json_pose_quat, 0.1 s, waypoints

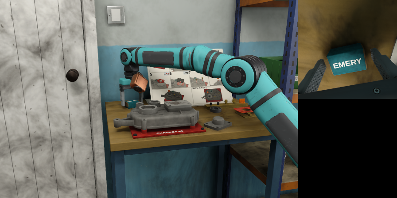R 1009 182 25, 1 1 -100, -12 -99 -1, 86. Camera -40 819 360, 79 -56 -25, -58 -81 -2
{"arm": {"position": [1.009, 0.182, 0.025], "rotation": [0.004, -0.998, 0.060, -0.004], "gripper": 0.086}}

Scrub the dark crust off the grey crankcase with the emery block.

{"arm": {"position": [1.009, 0.182, 0.024], "rotation": [0.004, -0.998, 0.062, -0.001]}}
